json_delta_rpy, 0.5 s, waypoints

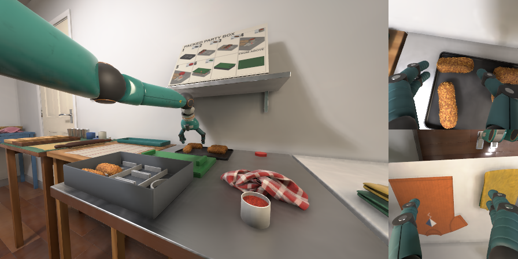R 380 -493 236, 0 0 -100, 0 100 0, 126, tips 0 -75 146, 12 74 147, -12 74 147. L 808 321 51, 57 10 -82, 12 -99 -4, 92, tips 0 55 145, 12 -54 147, -12 -54 147. Base. Head 24 4. Camera 178 37 160, 91 40 -7, 40 -92 0

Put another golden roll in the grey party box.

{"right": {"position": {"x": -0.3, "y": 0.1, "z": 0.2}}, "left": {"position": {"x": 23.2, "y": -14.8, "z": -19.5}, "rotation": {"roll": -0.3, "pitch": 0.7, "yaw": -1.2}, "thumb": {"thumb_x": 0.0, "thumb_y": 0.5, "thumb_z": 0.8}, "index": {"index_x": 0.0, "index_y": -0.4, "index_z": 0.0}, "middle": {"middle_x": 0.0, "middle_y": -0.4, "middle_z": 0.0}}, "base": {"forward": 0.0, "left": 0.1, "turn_left": 0.0}}
